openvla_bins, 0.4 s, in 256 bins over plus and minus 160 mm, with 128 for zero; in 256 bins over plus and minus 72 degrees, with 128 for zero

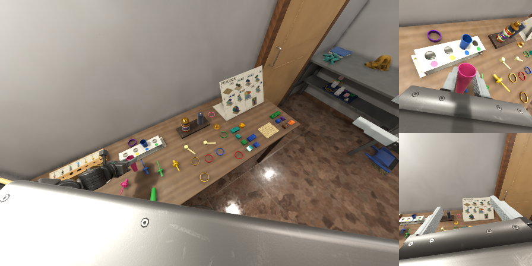R 441 -53 321, -41 -71 58, 88 -47 4, 110. L -371 145 720, 22 -18 96, 97 -1 -23, 34. Base. Head 8 55. Camera 817, 0 -57 -82

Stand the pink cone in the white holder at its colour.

128 128 128 128 128 128 255 74 96 145 161 125 136 72 128 128 128 128 128
